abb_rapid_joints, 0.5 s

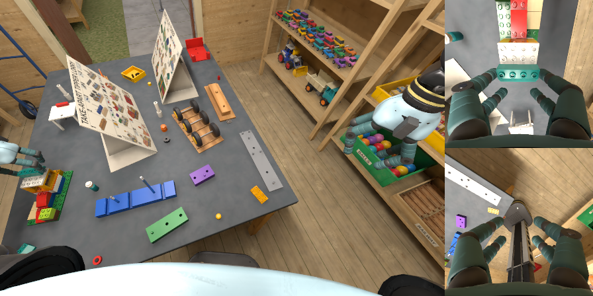R joints 108 78 -93 124 -74 101 -10, 363 -290 1127, -7 4 -100, -54 -84 0, 46, tips 19 -31 131, 19 31 131, -19 31 131, -19 -31 131. L joints 36 90 -60 67 -78 61 78, 366 660 924, 11 2 -99, -24 97 -1, 59, tips 19 36 131, 19 -39 131, -19 -28 130, -19 28 130. Torso joints 776. Base. Head 4 56. Camera 123 6 1464, 56 4 -83, 7 -100 0
T_ROB_R: MoveAbsJ [108.2,78.0,-93.3,123.9,-74.1,100.6,-9.8], vmax, fine, tool0;
T_ROB_R: g_MoveTo 45.9;
T_ROB_R: Set_thumb [18.6,-31.2,130.9];
T_ROB_R: Set_index [18.6,30.9,131.0];
T_ROB_R: Set_middle [-18.6,30.8,130.8];
T_ROB_R: Set_ring [-18.6,-30.6,131.2];
T_ROB_L: MoveAbsJ [35.8,90.4,-60.2,67.4,-77.9,61.3,78.4], vmax, fine, tool0;
T_ROB_L: g_MoveTo 59.0;
T_ROB_L: Set_thumb [18.6,36.2,131.2];
T_ROB_L: Set_index [18.6,-39.0,131.2];
T_ROB_L: Set_middle [-18.6,-27.7,130.3];
T_ROB_L: Set_ring [-18.6,27.9,130.1];
Set_torso [776.4];
Set_base [0.0,0.0,0.0];
Set_head [4.1,56.0];

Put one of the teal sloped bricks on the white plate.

T_ROB_R: MoveAbsJ [108.2,78.0,-93.3,123.8,-74.1,100.6,-9.8], vmax, fine, tool0;
T_ROB_R: g_MoveTo 45.8;
T_ROB_R: Set_thumb [18.6,-31.2,130.6];
T_ROB_R: Set_index [18.6,30.9,130.9];
T_ROB_R: Set_middle [-18.6,31.0,130.7];
T_ROB_R: Set_ring [-18.6,-30.8,130.4];
T_ROB_L: MoveAbsJ [35.6,89.9,-60.4,67.0,-77.9,60.8,78.3], vmax, fine, tool0;
T_ROB_L: g_MoveTo 44.7;
T_ROB_L: Set_thumb [18.6,33.1,131.2];
T_ROB_L: Set_index [18.6,-33.4,131.2];
T_ROB_L: Set_middle [-18.6,-32.7,131.4];
T_ROB_L: Set_ring [-18.6,33.1,131.3];
